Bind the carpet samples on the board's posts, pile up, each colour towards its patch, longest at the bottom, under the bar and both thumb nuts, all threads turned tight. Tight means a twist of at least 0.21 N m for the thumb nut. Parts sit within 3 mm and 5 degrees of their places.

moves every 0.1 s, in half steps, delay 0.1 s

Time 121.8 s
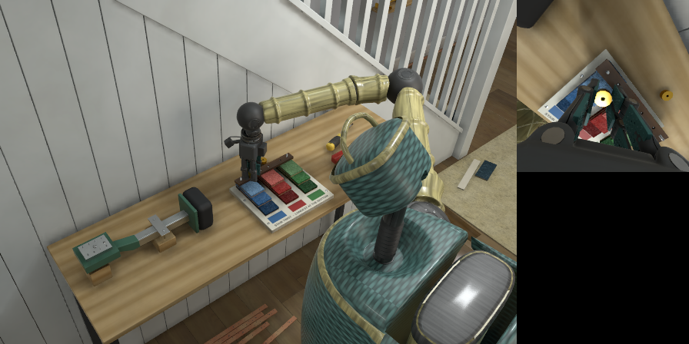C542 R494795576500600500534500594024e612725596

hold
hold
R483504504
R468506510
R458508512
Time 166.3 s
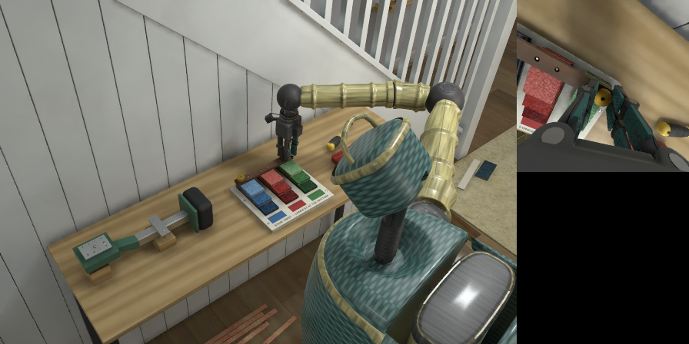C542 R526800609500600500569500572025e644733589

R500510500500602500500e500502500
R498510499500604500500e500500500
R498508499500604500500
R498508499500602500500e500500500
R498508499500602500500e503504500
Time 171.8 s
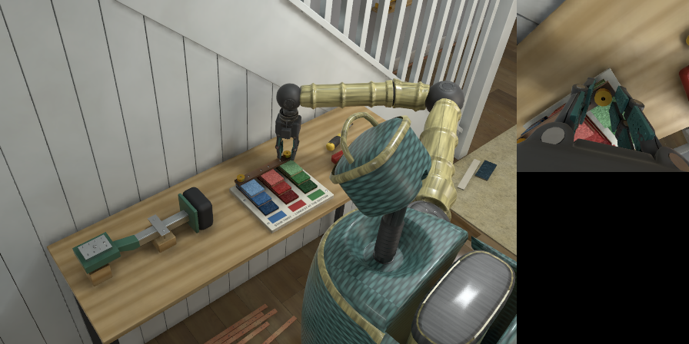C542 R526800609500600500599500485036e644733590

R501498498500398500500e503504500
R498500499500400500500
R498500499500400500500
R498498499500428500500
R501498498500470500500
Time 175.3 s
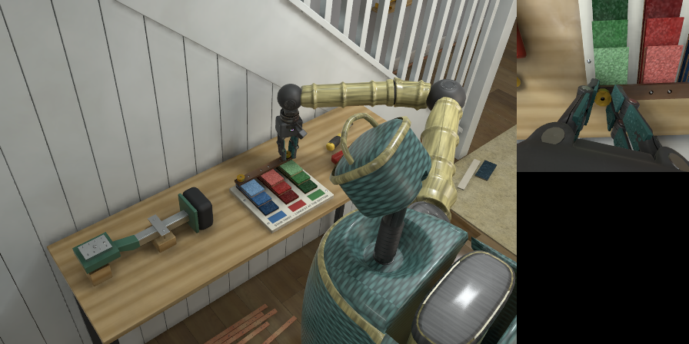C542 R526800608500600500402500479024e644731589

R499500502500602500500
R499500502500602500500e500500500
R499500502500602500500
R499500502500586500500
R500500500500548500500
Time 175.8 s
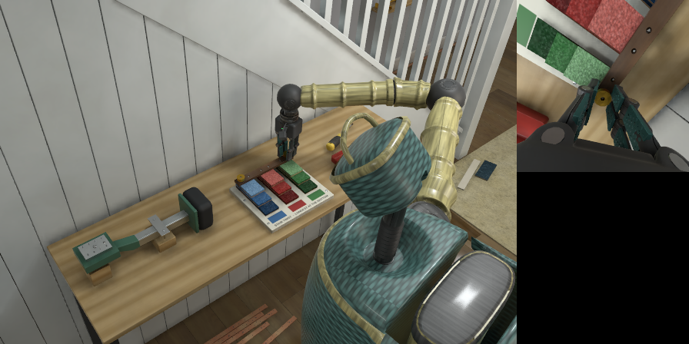C542 R526800608500600500426500567024e644730589

hold
hold
R500500500500500500511
hold
hold
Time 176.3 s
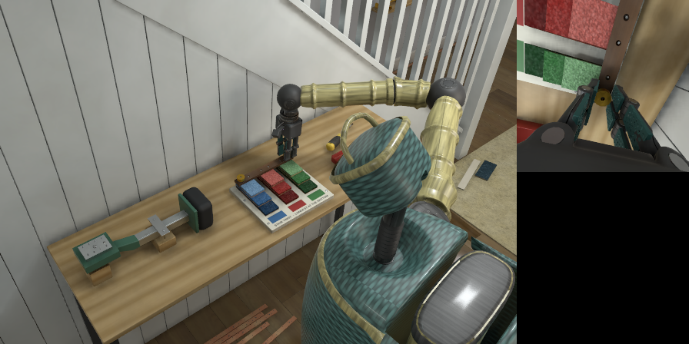C542 R526800609500600500442500582029e644729589

R498498499
R498498499501496498500
R498498499501466498500e499506502
R498498499500426500500
R500500500500404500500
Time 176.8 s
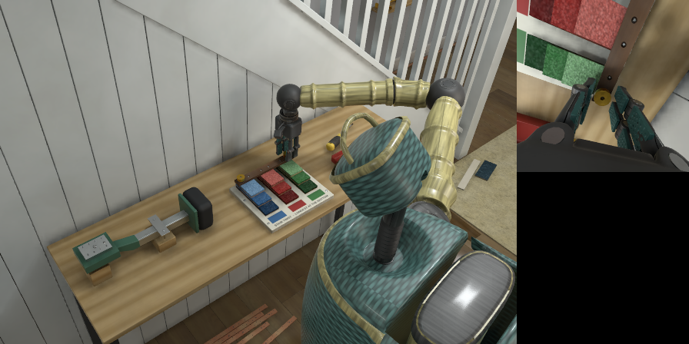C542 R526800609500600501428500570036e644730589

R500498500500398500500e503506500
R500498497500398500500
R500500497500398500500
R498500499500398500500e499506502
R498500499500398500500
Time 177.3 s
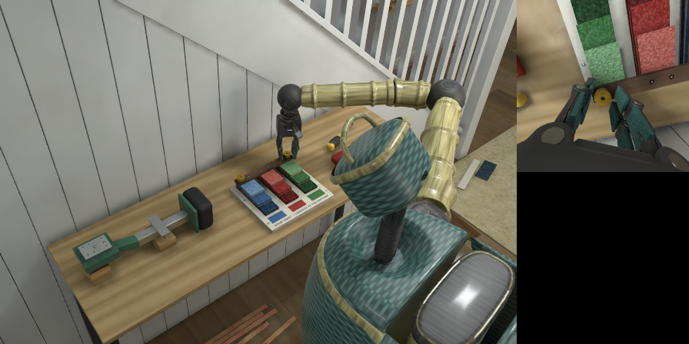C542 R526800609499600500402500482036e644730589

R500500500500400500500
R500498500500400500500
R498498499500398500500e499508502
R500498497500398500500
R501500498500398500500
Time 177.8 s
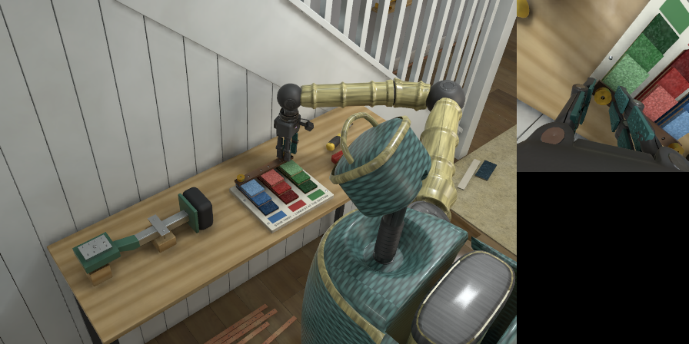C542 R526800609499600500457499410036e644732589

R500498500500398500500
R498500499500398500500e499508502
R498500499500398500500
R501500498500400500500
R498496499502400501500
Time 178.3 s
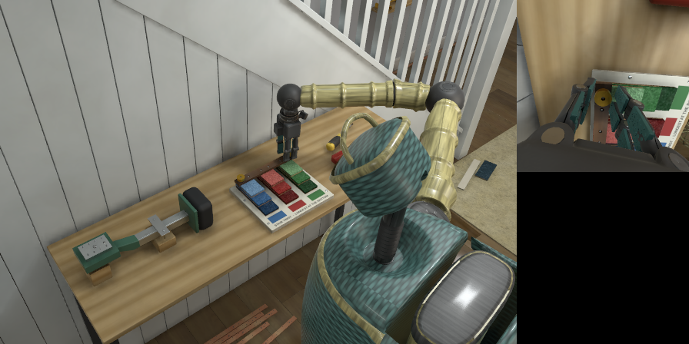C542 R526800609500600499549499413036e644733589

R498498496500398500500e499506502
R500500497500398500500
R500500500500398500500
R500500500500398500500e500500500
R498498499500398500500
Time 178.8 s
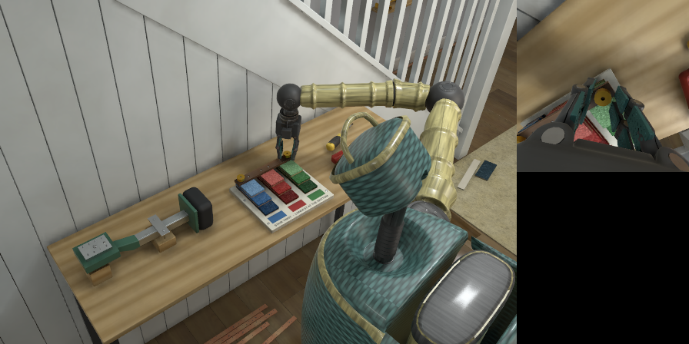C542 R526800609500600499599500489036e644733589

R498498499500398500500e499508502
R500498500500398500500
R501502498500400500500
R498500499500418500500
R498498499500458500500
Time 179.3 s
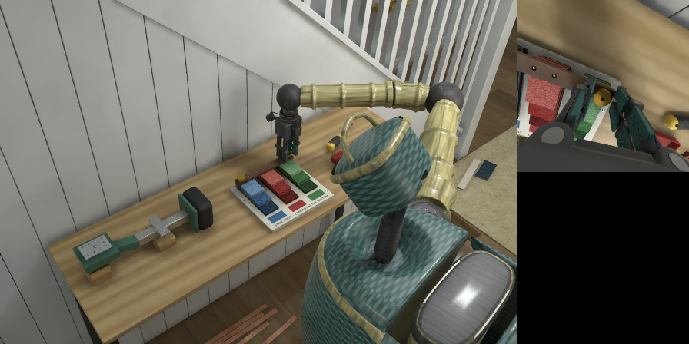C542 R526800609501600500568500573036e644733590

R498498499500488500500
hold
hold
R500498497500500500464
hold
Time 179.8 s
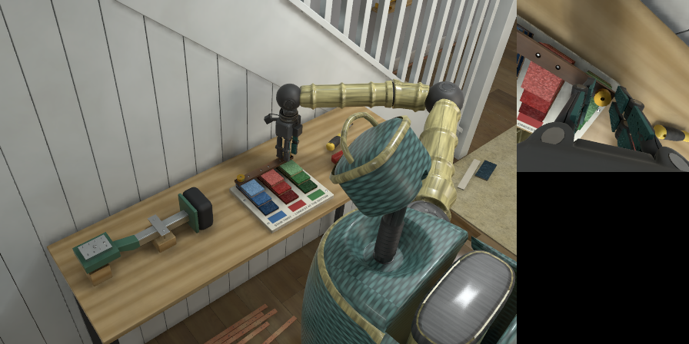C542 R526800609501600500559500581036e644733590

hold
R498500499
hold
hold
R498500499500520500500
R498500499500560500500e503506500
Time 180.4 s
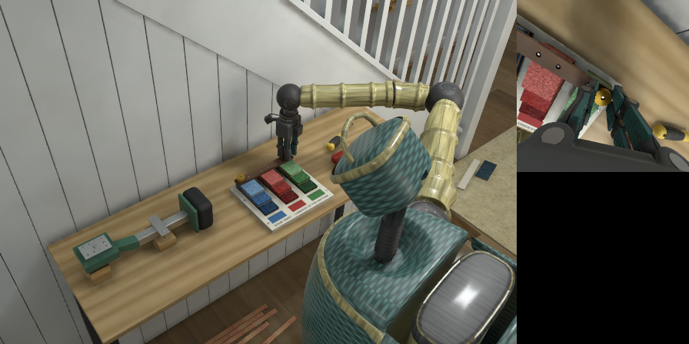C542 R526800609501600500560500580024e644733590

R498500499500590500500
R498500499500600500500
R498500499500602500500e500498500
R498500499500602500500
R498500499500602500500
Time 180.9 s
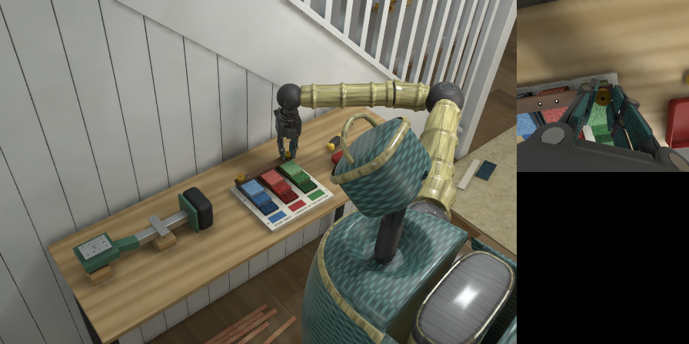C542 R526800609500600499600500508024e644733589

R498500499501602498500e503500500
R498500499501602498500
R498500499500602500500
R498500499500602500500e500500500
R498500499500602500500
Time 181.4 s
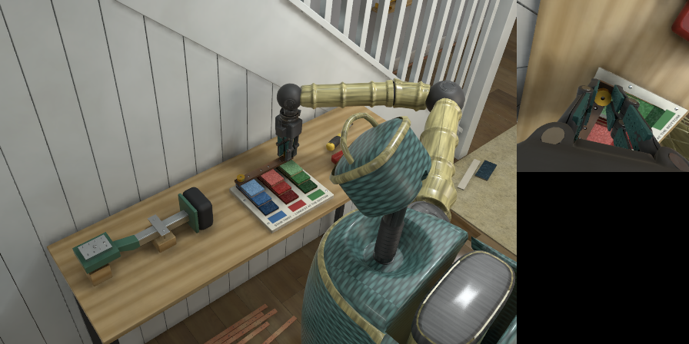C542 R526800609500600499564500423024e644732589

R498500499500602500500
R498500499500602500500e500500500
R498500499500602500500
R498500499500600500500
R498500499500602500500e497500500
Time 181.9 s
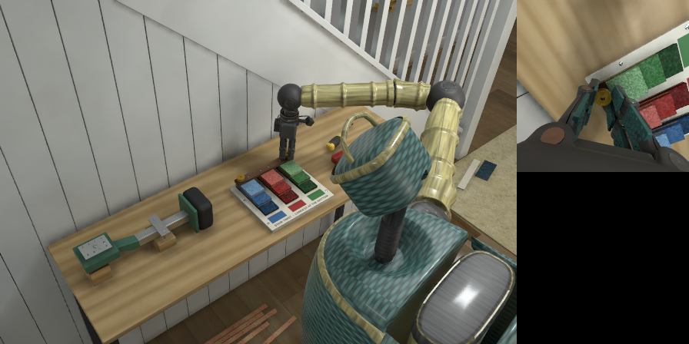C542 R526800609499600499474499403024e644732589

R498500499500602500500
R498500499500602500500
R498500499500602500500e497498500
R498500499500602500500
R498500499500602500500e500500500
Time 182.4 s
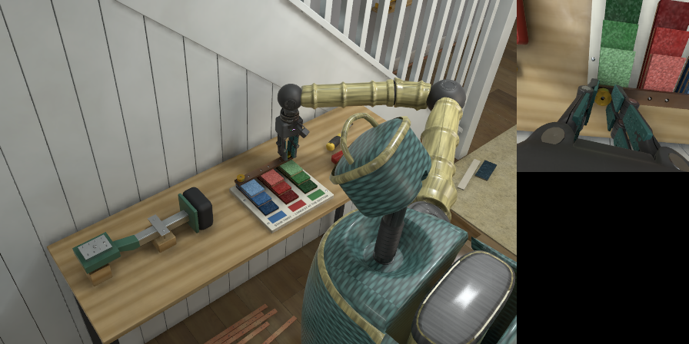C542 R526800609499600500406499465024e644731589

R498500499500602500500
R498500499500602500500e497498500
R498500499500602500500
R498500499500602500500e496502502
R498500499500594500500
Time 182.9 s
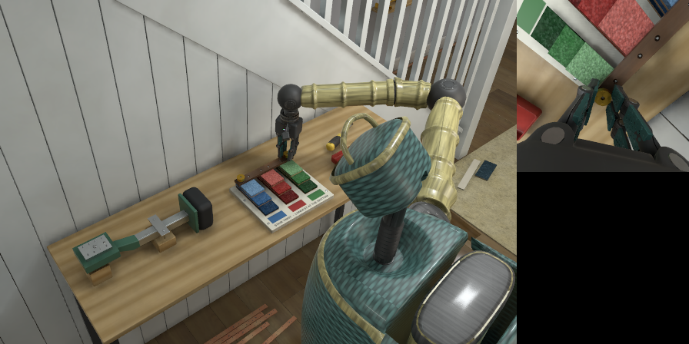C542 R526800609499600501417499556024e644730589

R498500499500558500500
R498500499500522500500
hold
hold
R498500499500500500512
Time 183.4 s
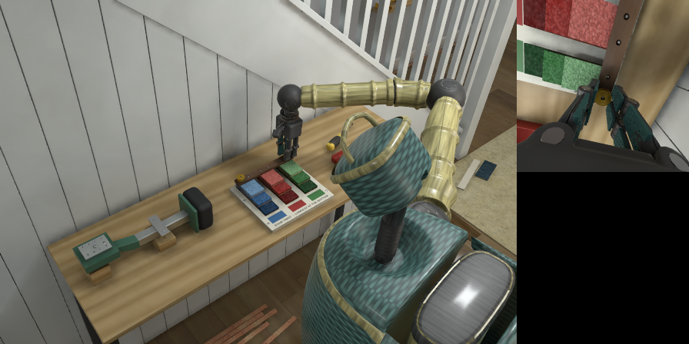C542 R526800609500600501442499582024e644730589

hold
hold
hold
R500498500500492500500
R500498500500456500500
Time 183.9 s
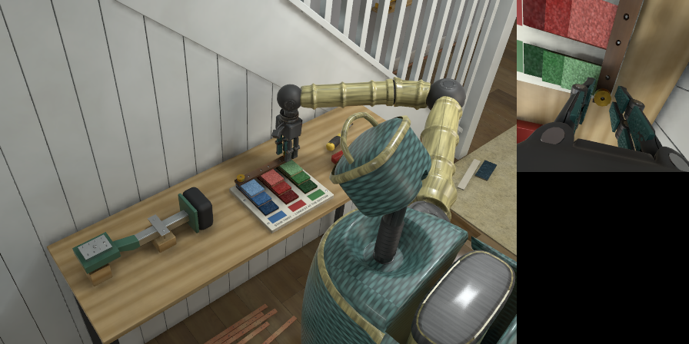C542 R526800608500600501442499581036e644730589

R498500499500420500500e500504500
R498500499500402500500
R500498500500398500500
R500498500500398500500e499506502
R500498497501400498500
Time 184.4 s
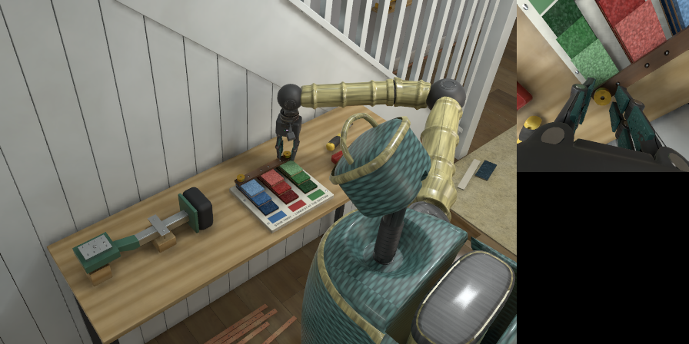C542 R526800609499600500401499517036e644730589

R500500497501400498500
R498498499500398500500e500504500
R498500499500398500500
R500500500500398500500
R500498500500398500500e503504500
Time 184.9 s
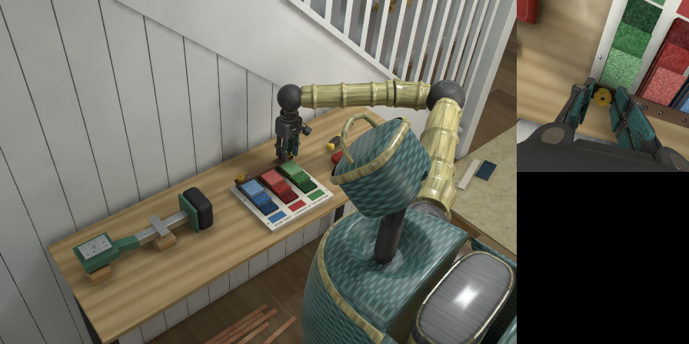C542 R526800609499600500429500430036e644731589

R500498497500398500500
R500500497500398500500
R498498499500398500500e499504502
R498498499500400500500
R500500500500400500500
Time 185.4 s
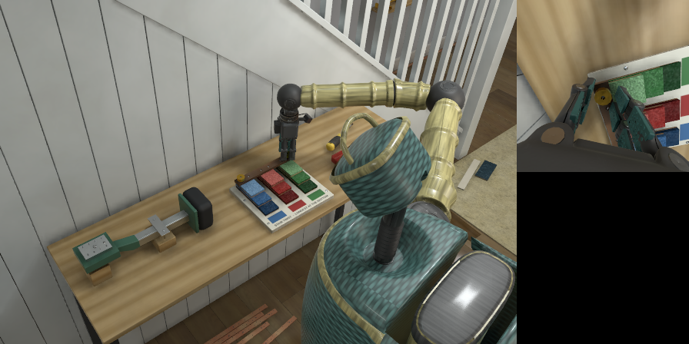C542 R526800609499600499517499401036e644732589

R500500500500398500500e499508502
R500500497500398500500
R500500497500398500500
R498498499500398500500
R498498499500398500500e503504500
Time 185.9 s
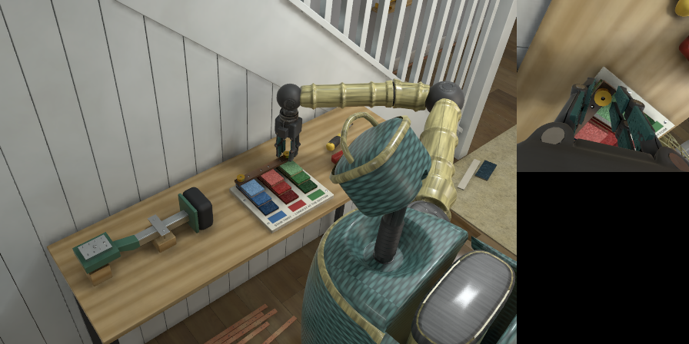C542 R526800609500600499590499456036e644733589

R500498500502398501500
R500500500500398500500
R498498499500400500500e496504502
R498498499500400500500
R501500498500398500500
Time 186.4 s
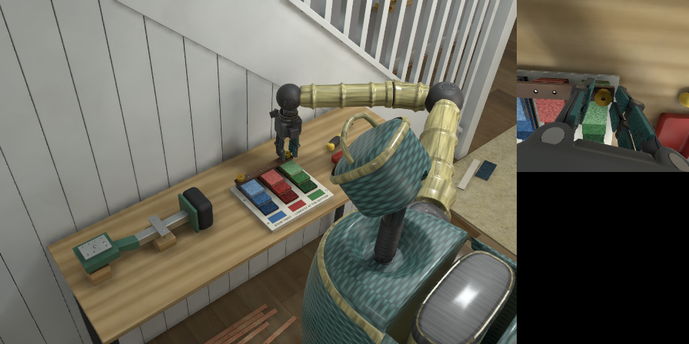C542 R526800609500600500588500547036e644733590

R501500498500424500500
R500500497500466500500
hold
hold
R500498500500500500464
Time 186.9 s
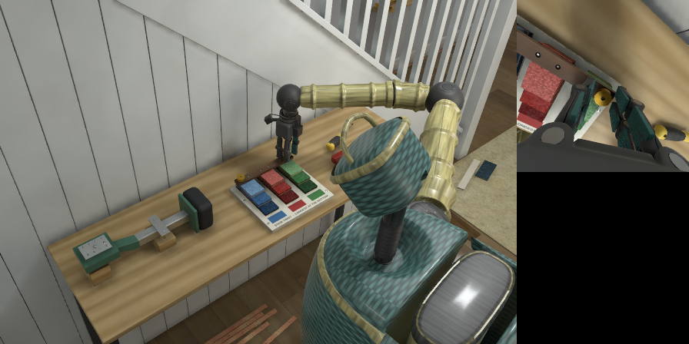C542 R526800609500600500559500580036e644733589

hold
R498500499
hold
hold
R498500499500526500500e499508502
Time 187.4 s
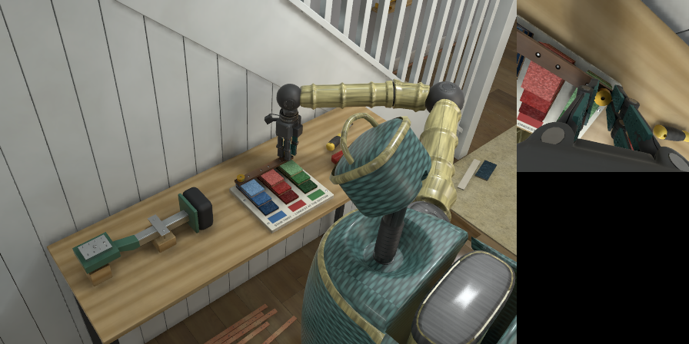C542 R526800609500600500559500581025e644733589

R498500499500568500500
R498500499500594500500
R498500499500602500500e497498500
R498500499500602500500
R498500499500602500500
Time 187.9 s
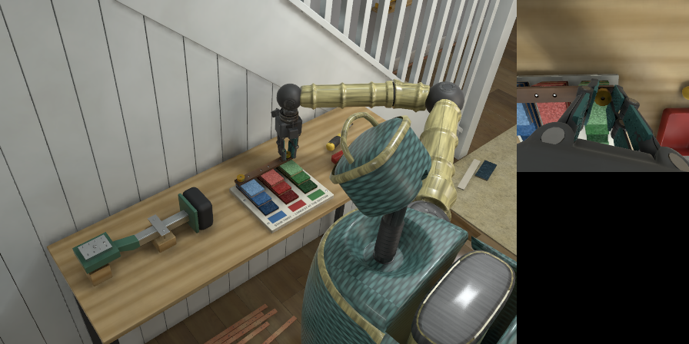C542 R526800609500600499597500522025e644733590

R498500499501602498500e500500500
R498500499501602498500
R498500499500602500500
R498500499500602500500e500500500
R498500499500600500500
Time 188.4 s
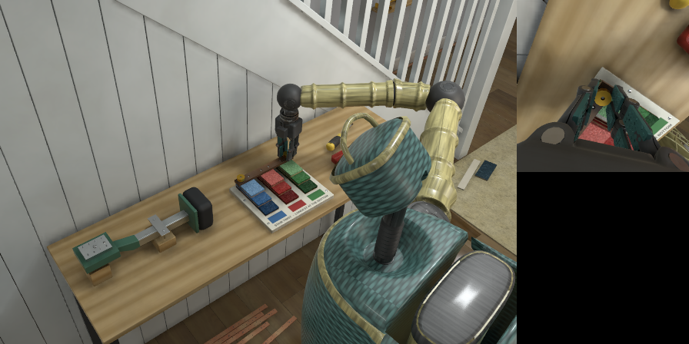C542 R526800609500600500575500434025e644732589

R498500499500600500500
R498500499500602500500e500500500
R498500499500602500500
R498500499500602500500
R498500499500602500500e500500500
